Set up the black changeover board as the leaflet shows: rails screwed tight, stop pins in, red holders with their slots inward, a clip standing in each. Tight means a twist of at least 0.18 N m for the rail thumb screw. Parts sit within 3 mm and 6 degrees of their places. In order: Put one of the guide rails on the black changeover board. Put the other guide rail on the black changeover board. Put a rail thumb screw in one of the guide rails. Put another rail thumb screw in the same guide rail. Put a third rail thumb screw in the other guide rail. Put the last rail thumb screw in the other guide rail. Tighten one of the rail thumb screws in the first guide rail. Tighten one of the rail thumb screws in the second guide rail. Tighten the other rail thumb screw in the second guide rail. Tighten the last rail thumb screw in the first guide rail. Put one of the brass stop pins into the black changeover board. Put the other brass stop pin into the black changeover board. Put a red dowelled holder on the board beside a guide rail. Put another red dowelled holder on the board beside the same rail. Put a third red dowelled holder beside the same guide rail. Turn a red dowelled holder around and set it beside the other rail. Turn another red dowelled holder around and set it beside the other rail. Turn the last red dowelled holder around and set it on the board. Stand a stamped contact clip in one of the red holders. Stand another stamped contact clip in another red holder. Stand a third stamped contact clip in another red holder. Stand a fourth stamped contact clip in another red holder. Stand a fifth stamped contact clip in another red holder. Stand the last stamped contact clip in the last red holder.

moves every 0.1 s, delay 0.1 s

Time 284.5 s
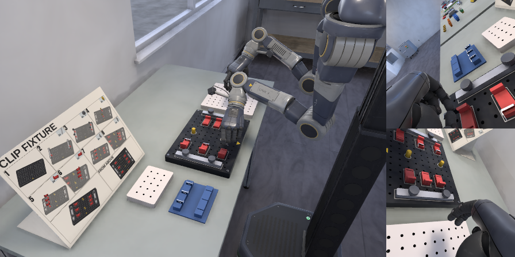C536 R556651542500600500415500448080t515499624i524594625m506594625r490540566l479539559e630632516 L535664452493597475527526593000t517462606i519447609m507456569r490459561l478460555e605628439

L500511499e505497505
hold
hold
hold
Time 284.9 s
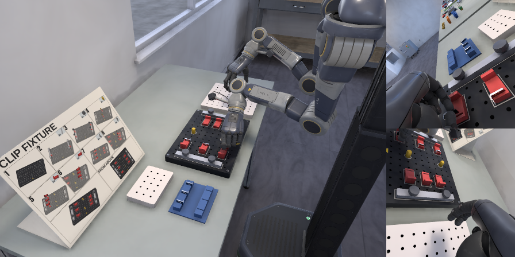C536 R556651542500600500415500448080t515499624i524594625m506594625r490540566l479539559e630632516 L535670453493597475527526593000t517462606i519447609m507456569r490459561l478460555e607627442

L500501499
L500503498501501501500
L500504498t501498500i500502498
L500503499
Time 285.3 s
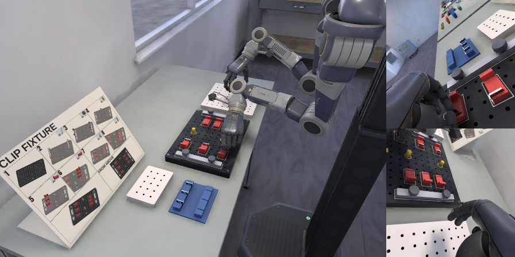C536 R556651542500600500415500448080t515499624i524594625m506594625r490540566l479539559e630632516 L535671453492597476527526593000t517462606i519447609m507456569r490459561l478460555e607627440

L500503499
L500503499
L500502499
hold
